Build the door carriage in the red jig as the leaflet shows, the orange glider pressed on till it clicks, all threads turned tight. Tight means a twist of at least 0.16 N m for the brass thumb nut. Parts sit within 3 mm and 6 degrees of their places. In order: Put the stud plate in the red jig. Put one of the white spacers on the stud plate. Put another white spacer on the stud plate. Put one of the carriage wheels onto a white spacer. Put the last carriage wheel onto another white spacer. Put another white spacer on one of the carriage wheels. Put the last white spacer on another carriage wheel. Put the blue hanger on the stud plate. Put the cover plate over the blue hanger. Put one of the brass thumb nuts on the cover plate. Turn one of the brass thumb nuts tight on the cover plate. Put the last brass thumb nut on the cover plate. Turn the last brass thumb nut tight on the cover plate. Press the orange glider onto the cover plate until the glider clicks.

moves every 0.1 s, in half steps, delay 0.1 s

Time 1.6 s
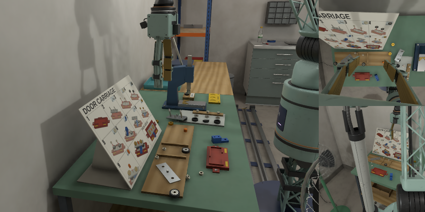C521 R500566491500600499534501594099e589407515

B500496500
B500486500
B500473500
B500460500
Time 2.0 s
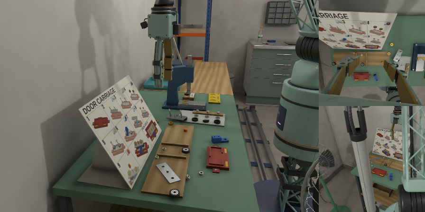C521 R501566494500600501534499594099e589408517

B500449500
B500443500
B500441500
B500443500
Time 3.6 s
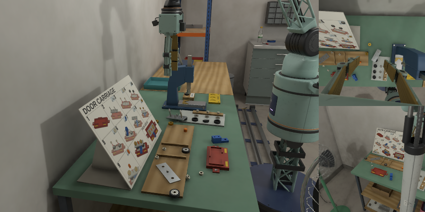C521 R510568539501600500530500595099e598408563

R503572522497444492500
R505574522495436490500
R503570520493436490500
R503564518491436491500
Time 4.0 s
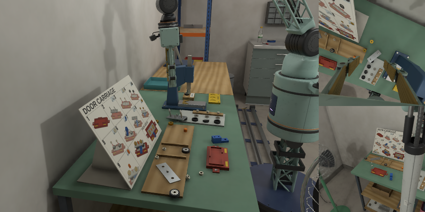C521 R511583543508600498489503599099e587415564

R503566518491434491500
R503568518489434491500
R505572518488436493500
R507572514488446495500
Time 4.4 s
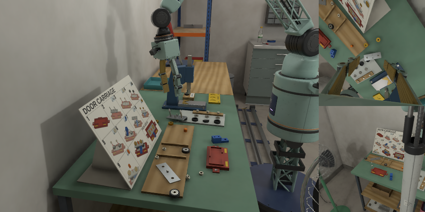C521 R511598547517599496445513582099e576425565

R507566508490458495500
R506548504494476498500
R506530500
hold
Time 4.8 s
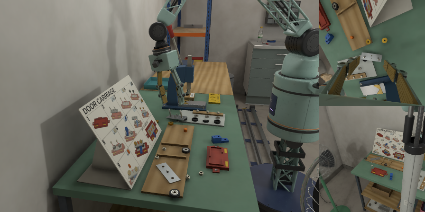C521 R513610549521598495426519564099e567434566

R500504500
R500500500500500500500
hold
R502506498500500502500
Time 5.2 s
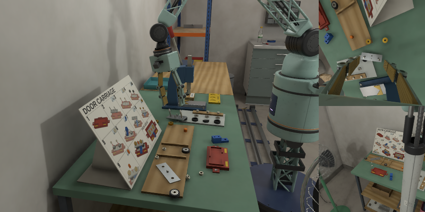C521 R513611549521598495426519564099e566434566

R510528495501500508500
R519550491503502514500
R516556493503502512500
R510544497
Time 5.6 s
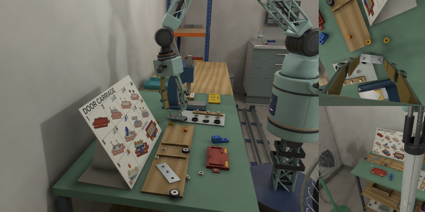C521 R515618547515599496425514565099e566435564

R504528500
R502514500500500500474
R500504500
hold
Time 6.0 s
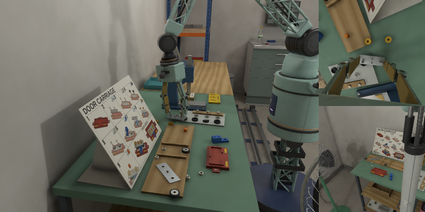C521 R516623547513599497425512565092e564438562

hold
hold
hold
R500498500
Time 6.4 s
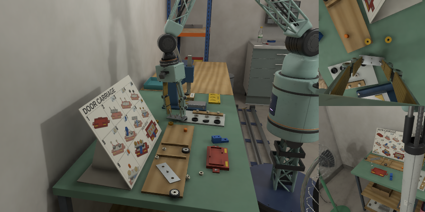C521 R516623547513599497425512565079e564438562

R500486498500500500490
R502474492500502500500
R512470467502508502500
R522476439504514502500
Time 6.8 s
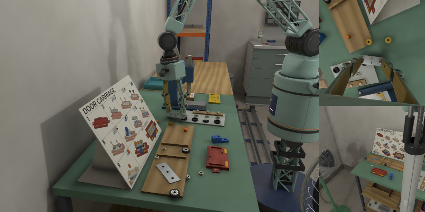C521 R517620546513599496426512566079e565436562

R531482414504522502500
R538488400504528500500
R541490392504534502500
R541490390502536502500
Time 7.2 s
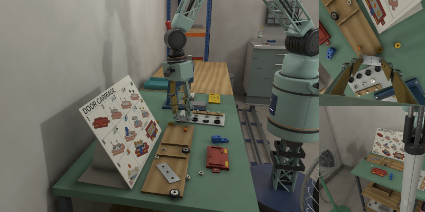C521 R523617528510599498439508579079e572432551

R541490392502540502500
R541492394502542502500
R543492392502542504500
R543492392500542504500
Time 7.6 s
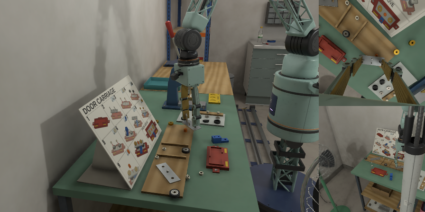C521 R532615505507600500465503594079e580430535

R541490392500542504500
R541490392500540504500
R541490392500538504500
R541492394498536504500
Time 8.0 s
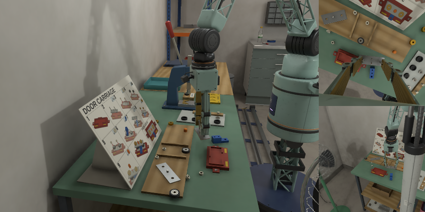C521 R541613482503600501495499600079e589430520

R538492400498530502500
R534496408498524502500
R524508429498518502500
R517522455498512500500
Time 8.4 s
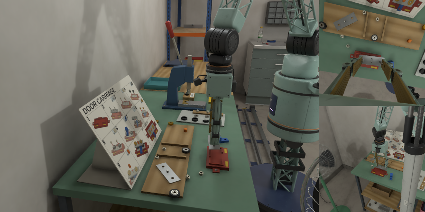C521 R548612461500600501516499599079e598431508

R509526479
R502522494
R500512502
R498504502498500500500
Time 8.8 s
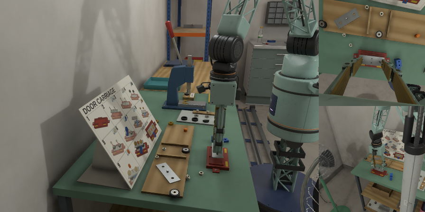C521 R550617457500600501519499598079e598435502

hold
hold
hold
R496502502499500492500
R494504502497502482500
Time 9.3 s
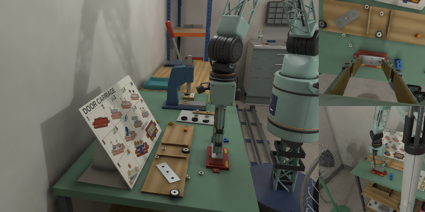C521 R550618457500600500519500598079e597435503

R492508501495502480500
R494508500495500486500
R498510500496500494500
R500510500
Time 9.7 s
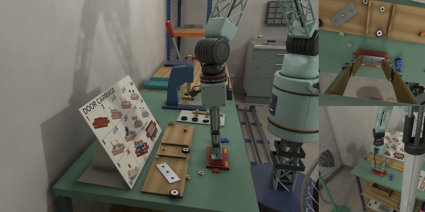C521 R549619457512599498520500598079e591439504

R500506500
R498504502
R500504502502500506500
R502506500503500512500
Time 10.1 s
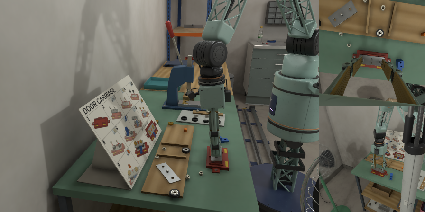C521 R549621457513599497520500598079e590440504

R506506498503500514500
R506506498503500512500
hold
R502502500502500502500
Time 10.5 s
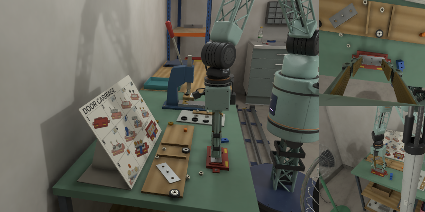C521 R549622457504600499520500598079e593439502

R500500502500500500500
hold
hold
R500502500500500500513
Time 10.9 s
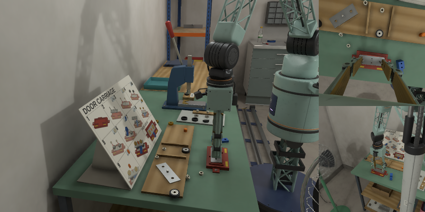C521 R549622457503600499520500598079e594439501

hold
hold
hold
R500500500500500500480
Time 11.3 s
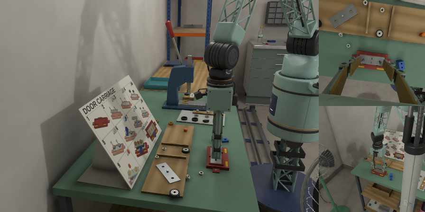C521 R549623457503600499520500598092e594439501

R502502500504500506500
R504502498505500510500
R506502496505500514500
R506504500505500512500
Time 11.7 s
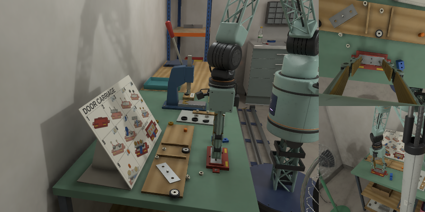C521 R550623457499600501520499598080e596438500

R504504500503500508500
R502504500
R500504500502500500490
hold
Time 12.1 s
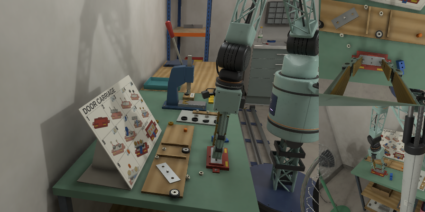C521 R550623457492600503520499598079e599437498

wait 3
R500502500
R500500500502500498513
hold
hold
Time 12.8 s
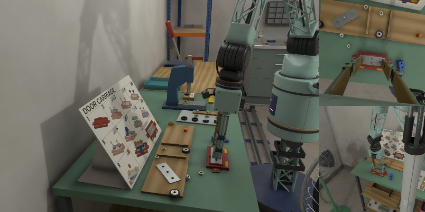C521 R550623457493600503520499598079e599437498

R500500500500500500500
R500498500
R500484502
R500468500
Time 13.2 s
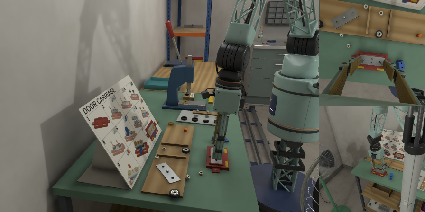C521 R550623457493600503520498598092e599437498

R498454498
R493452490
R478464469500500498500
R463480450500498496460
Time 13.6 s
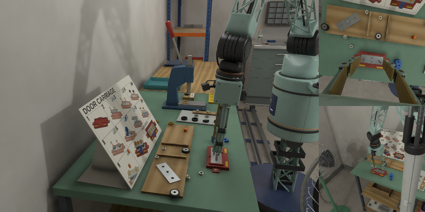C521 R550614456493600503520499598092e602432501

R450494433498498494460
R448500429496500494460
R452508435496500496460
R459518445496500498465
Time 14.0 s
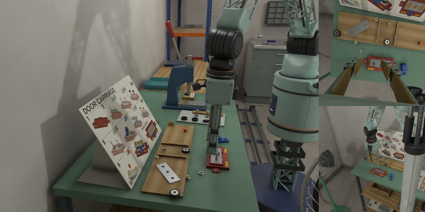C521 R541612444497600503520498598066e598439497

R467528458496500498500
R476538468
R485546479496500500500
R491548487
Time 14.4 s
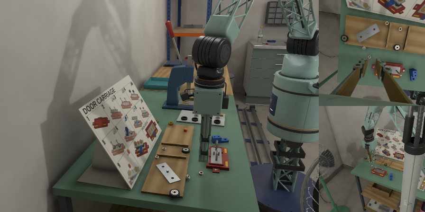C521 R533617434500600502520498598031e592449492

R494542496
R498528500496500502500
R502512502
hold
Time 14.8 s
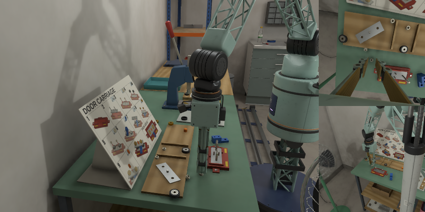C521 R532625432500600501520499598031e589455489

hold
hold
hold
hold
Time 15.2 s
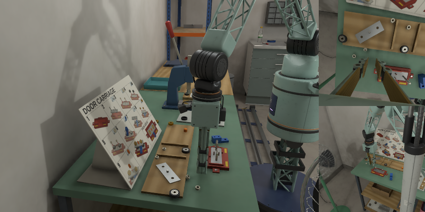C521 R532626433500600500520500598031e589454490

R495496488
R492490473
R487484453
R484480441
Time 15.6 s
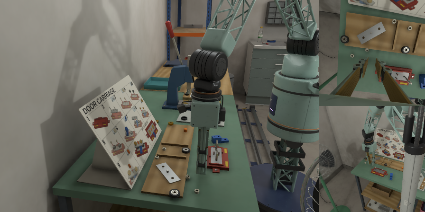C521 R531624430500600500520500598031e589455489

R482482439
R485488447
R487506459
R490520471
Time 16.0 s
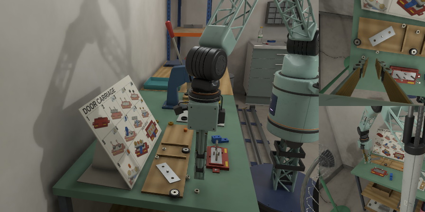C521 R528621418500600501520499598031e590461484

R495526484
R500520494
R500508500
R498502500
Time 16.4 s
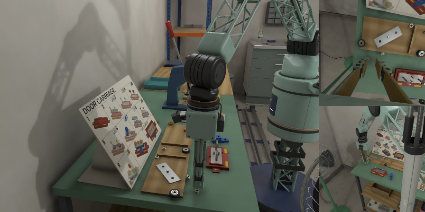C521 R527625414500600501520499598031e588466481

hold
R500500500
R500498500
R499490492
